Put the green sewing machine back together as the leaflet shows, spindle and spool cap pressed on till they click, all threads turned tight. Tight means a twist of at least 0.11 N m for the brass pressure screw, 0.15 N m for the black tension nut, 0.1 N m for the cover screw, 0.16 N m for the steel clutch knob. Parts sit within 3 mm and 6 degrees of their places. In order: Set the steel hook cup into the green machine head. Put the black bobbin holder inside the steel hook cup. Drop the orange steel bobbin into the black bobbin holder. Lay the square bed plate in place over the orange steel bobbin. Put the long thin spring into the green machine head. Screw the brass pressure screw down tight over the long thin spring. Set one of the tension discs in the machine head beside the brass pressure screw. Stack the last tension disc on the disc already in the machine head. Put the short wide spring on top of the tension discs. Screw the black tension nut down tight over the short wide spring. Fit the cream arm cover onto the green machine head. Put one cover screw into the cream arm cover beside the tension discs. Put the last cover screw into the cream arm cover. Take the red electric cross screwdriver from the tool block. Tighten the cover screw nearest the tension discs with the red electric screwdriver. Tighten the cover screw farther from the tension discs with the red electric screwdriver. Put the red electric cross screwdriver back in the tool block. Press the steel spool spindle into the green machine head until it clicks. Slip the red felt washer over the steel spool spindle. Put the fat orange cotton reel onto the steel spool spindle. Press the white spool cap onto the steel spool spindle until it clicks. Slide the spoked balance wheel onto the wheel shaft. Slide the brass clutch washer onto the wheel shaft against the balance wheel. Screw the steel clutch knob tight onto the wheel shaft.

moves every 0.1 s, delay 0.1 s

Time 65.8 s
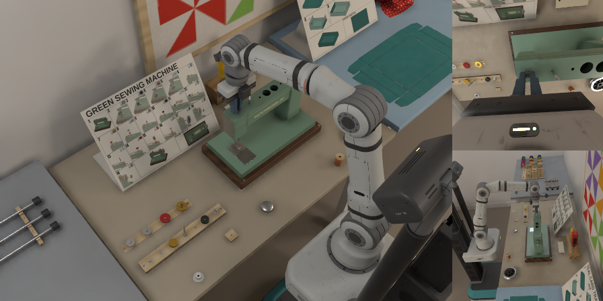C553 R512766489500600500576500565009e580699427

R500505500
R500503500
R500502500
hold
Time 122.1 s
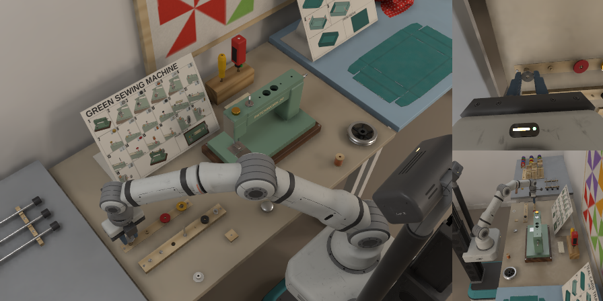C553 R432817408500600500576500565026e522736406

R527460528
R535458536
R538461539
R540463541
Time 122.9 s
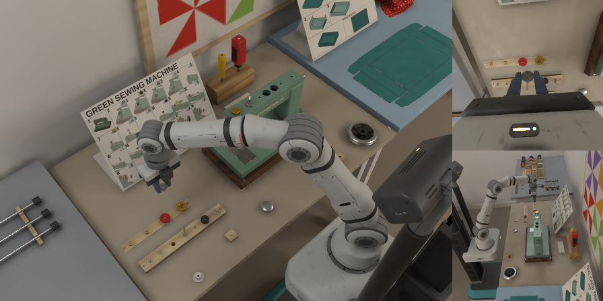C553 R460788436500600500576500566026e547712417

R541465542
R541466542
R541465542
R541465542
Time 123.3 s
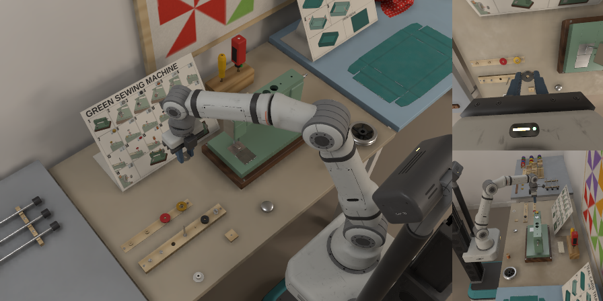C553 R477774453500600500576500566026e561705421

R541465542
R541467543
R542469543
R543473544
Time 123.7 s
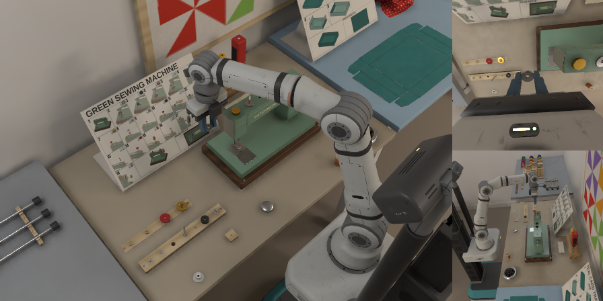C553 R494760470500600500576500566026e573701423

R544478544500500500500
R545487545
R544495543
R537502535
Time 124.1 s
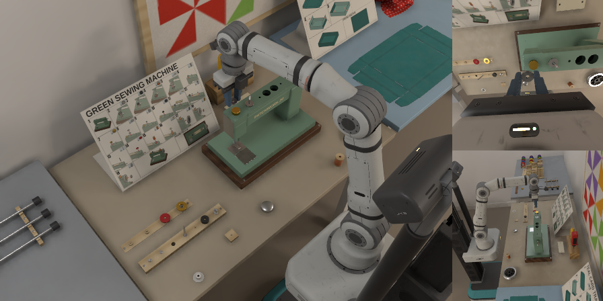C553 R512753488499600500576501566026e580699426

R528507526
R517508516
R510506510
hold
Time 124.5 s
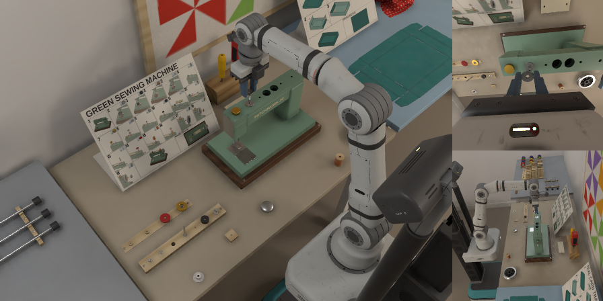C553 R522755498500600500575500566026e583699428

hold
hold
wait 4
R500501500
R500503500
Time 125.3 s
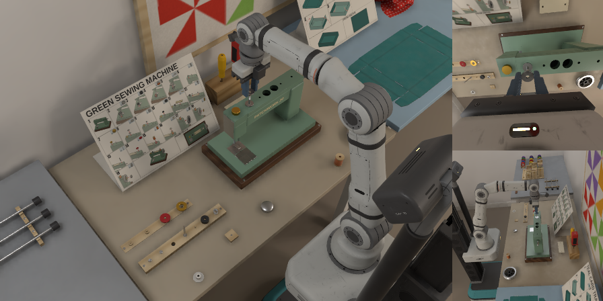C553 R522755498500600500576500566026e584699429

R500505500
R500505500
R500505500
R500505500
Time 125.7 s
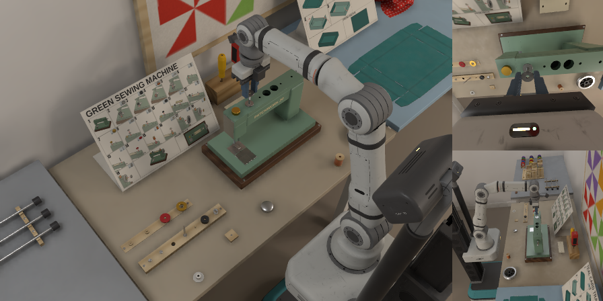C553 R522757498500600500576500566026e584699429

R500505499
R501505499
R501504500
R500505500
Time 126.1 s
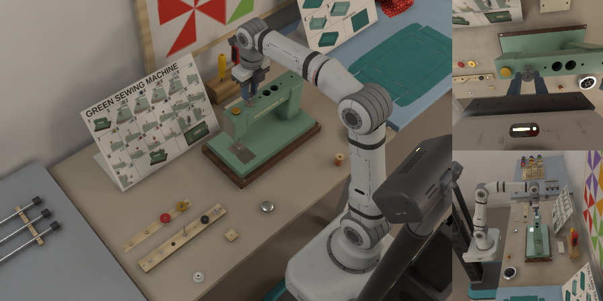C553 R522759498500600500576500566026e584699429

R500506500
R500506500
R500505500
R500506500
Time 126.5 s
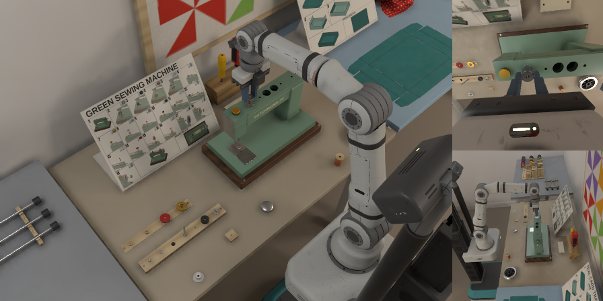C553 R523762498500600500576500566026e584699429

R500506500
R500506500
R500506500
R500506500
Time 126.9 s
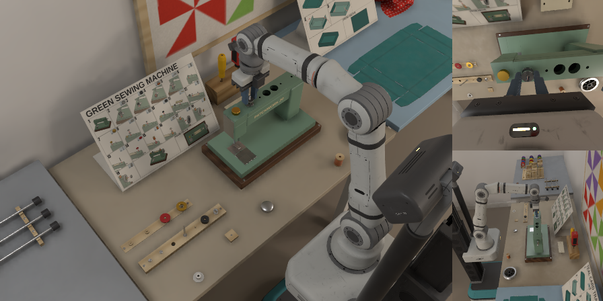C553 R522764498500600500576500566026e583699429

R500505500
R500504500
R500504499
R500503499
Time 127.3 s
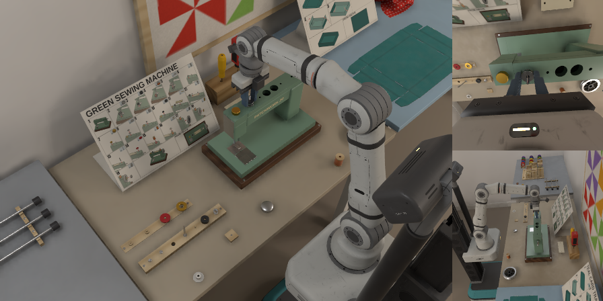C553 R522766498500600500576500566026e583699429

R500502500
hold
hold
R500501500500500500510
hold
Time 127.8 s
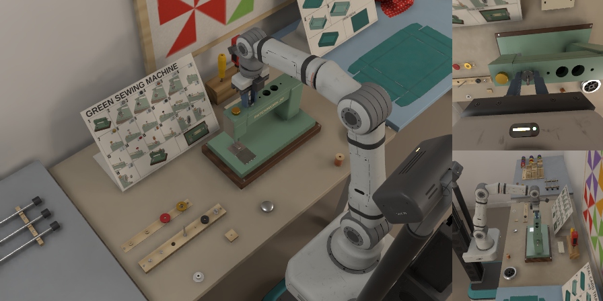C553 R522767498500600500576500566026e583699429

hold
R500500500
hold
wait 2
R500487500
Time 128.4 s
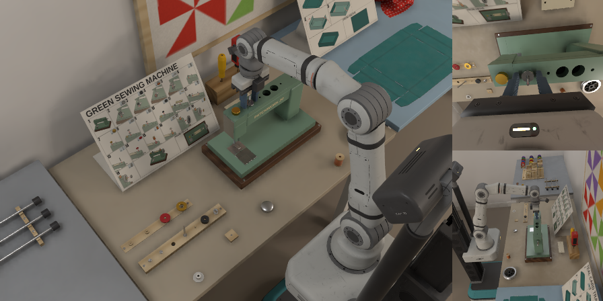C553 R522767498500600500576500566036e583699429

R500475500
R500468499500502500500
R500471498500504500500
R499478494500507500500
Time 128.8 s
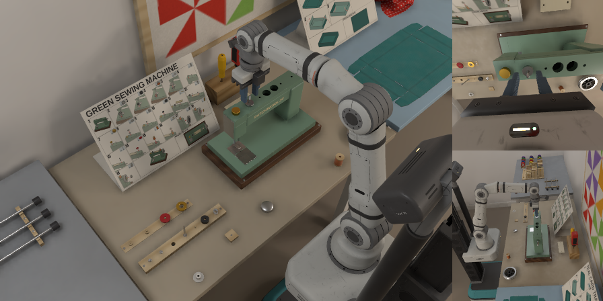C553 R522759498500600500576500565036e584699429

R497487487500509500500
R493498475500514500500
R490508464500519499500
R487519456500524500500
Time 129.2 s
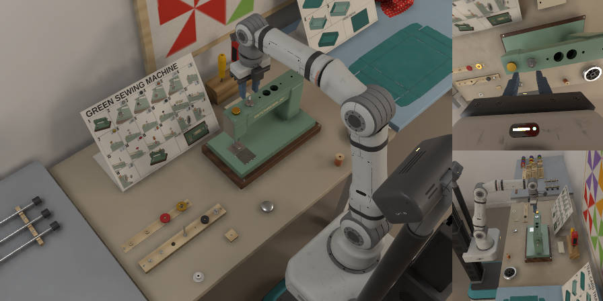C553 R521754493500600500584500554036e585698426

R485530454500526500500
R484538455499527500500
R484543457499526500500
R484547461500525500500
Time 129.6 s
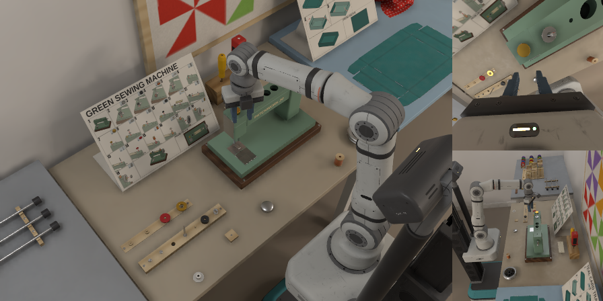C553 R515764475500600500598500522036e588696418

R484549463500523500500
R484550464500523500500
R485551465500522501500
R485551465500521501500
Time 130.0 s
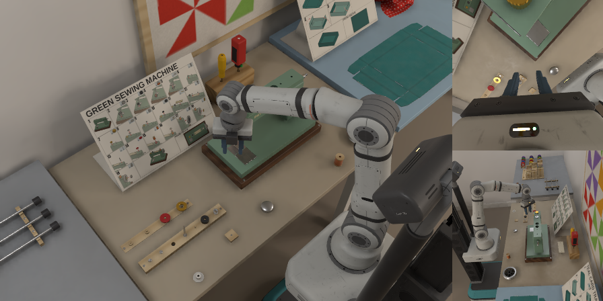C553 R509784460501600500599499488036e585697417

R486549466500520501500
R488542470500517500500
R491532477500514500500
R494520486500509501500
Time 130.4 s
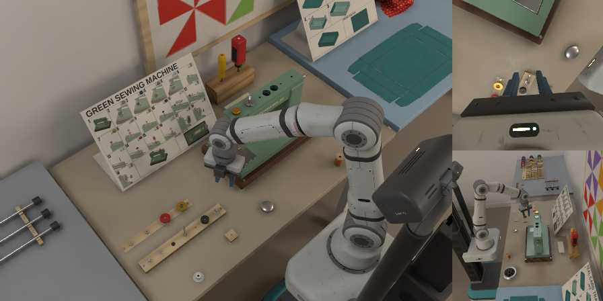C553 R503804446501600500592500462036e577698417

R496512492500505501500
hold
hold
R500500500499500500500
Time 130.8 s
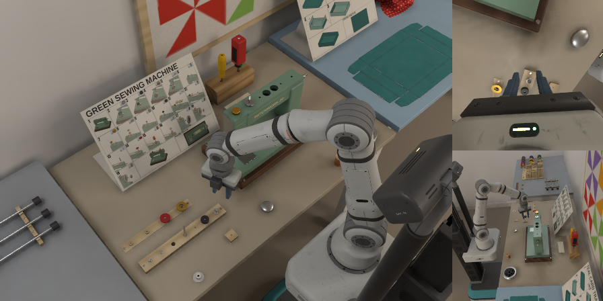C553 R501810442500600500588500453036e573699416

hold
hold
hold
hold
R498504495500500500491
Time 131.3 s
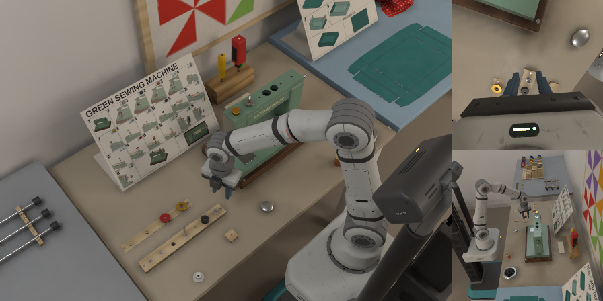C553 R501810442500600500588500453036e573699417

R495508490
R491514484
R489517481
R491520482
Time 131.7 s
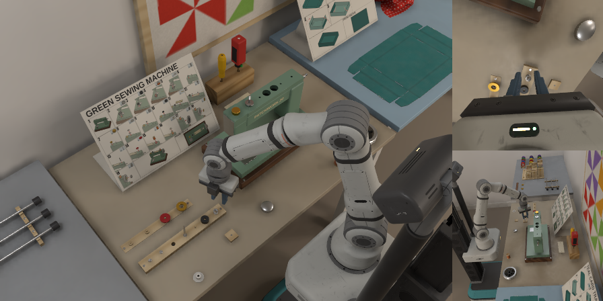C553 R498814437500600500588500453027e571700416

R493520486
R496515493
R498509497
R500504500
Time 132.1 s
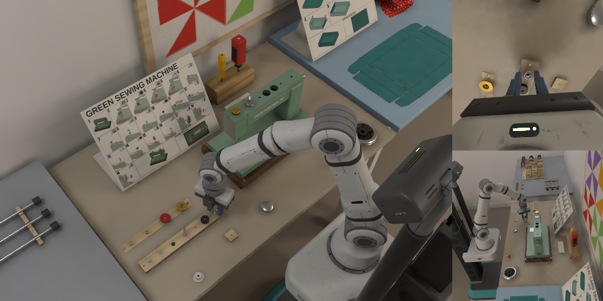C553 R496821432500600500588500453027e565703416

hold
R500500500
hold
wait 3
R500500500500500500473
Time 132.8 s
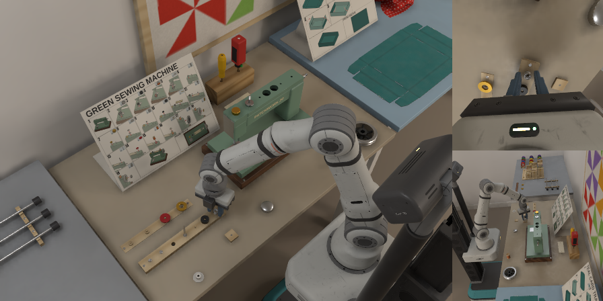C553 R496822432500600500588500453027e564703416

hold
hold
hold
hold
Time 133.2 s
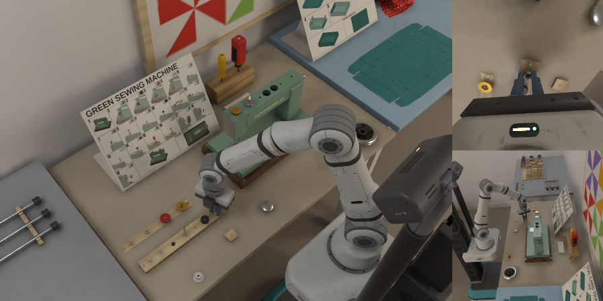C553 R496822432500600500588500453014e564703416

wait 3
R500490500
R500480501500499500500
R502470503500495500500
R504467508500490500500
